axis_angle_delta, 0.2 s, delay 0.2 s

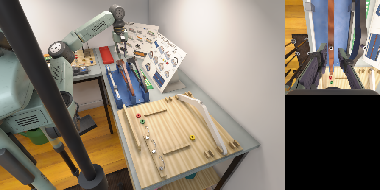R 594 407 243, 1 0 -100, 100 -4 1, 25. Base. Camera 376 -520 681, 27 73 -63, 93 -37 -3

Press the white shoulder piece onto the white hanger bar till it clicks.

position: 2.9 -8.3 0.8; rotation: 0.35 0.60 -0.72 0.1; gripper: 3.8
base: 0.0 0.0 0.0
